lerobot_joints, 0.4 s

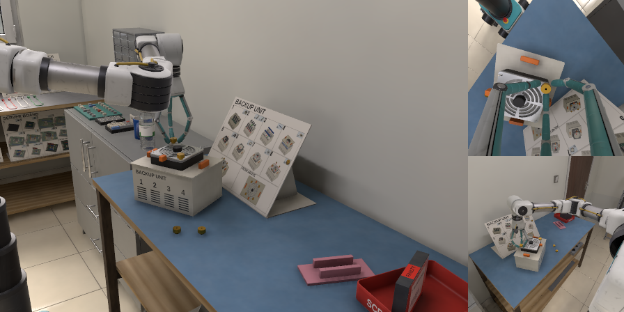R joints 79 31 -78 105 82 -98 59, 566 -69 998, 0 0 -100, 97 23 0, 26, tips 0 -19 199, 17 10 199, -17 10 199. Torso joints 416. Base. Camera -37 -1368 1463, 51 79 -35, 84 -54 1
{"j1.pos": 79.3, "j2.pos": 31.0, "j3.pos": -78.0, "j4.pos": 105.3, "j5.pos": 82.2, "j6.pos": -98.3, "j7.pos": 59.4, "grip.pos": 15, "thumb_x.pos": 0.0, "thumb_y.pos": -19.5, "thumb_z.pos": 199.2, "index_x.pos": 16.8, "index_y.pos": 9.8, "index_z.pos": 199.1, "middle_x.pos": -16.9, "middle_y.pos": 9.9, "middle_z.pos": 199.2, "t1.pos": 416.2, "forward.pos": 0.0, "left.pos": 0.0, "turn_left.pos": 0.0}

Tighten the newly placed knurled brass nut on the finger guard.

{"j1.pos": 81.6, "j2.pos": 31.4, "j3.pos": -80.6, "j4.pos": 105.5, "j5.pos": 83.5, "j6.pos": -96.6, "j7.pos": -5.7, "grip.pos": 16, "thumb_x.pos": 0.0, "thumb_y.pos": -20.4, "thumb_z.pos": 199.5, "index_x.pos": 17.3, "index_y.pos": 10.3, "index_z.pos": 199.4, "middle_x.pos": -17.0, "middle_y.pos": 9.9, "middle_z.pos": 199.2, "t1.pos": 415.0, "forward.pos": 0.0, "left.pos": 0.0, "turn_left.pos": 0.0}
